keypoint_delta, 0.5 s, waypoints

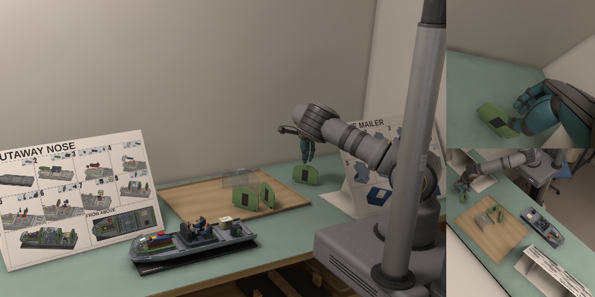R 303 616 1594, 0 100 0, 47 0 88, 17, tips 13 25 104, 18 54 105, 4 54 105. Base. Camera 710, 1 34 94, 100 -2 0

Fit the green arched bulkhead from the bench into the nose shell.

R501529500500499500500499500t500500500i500499500m500499500 B500500500
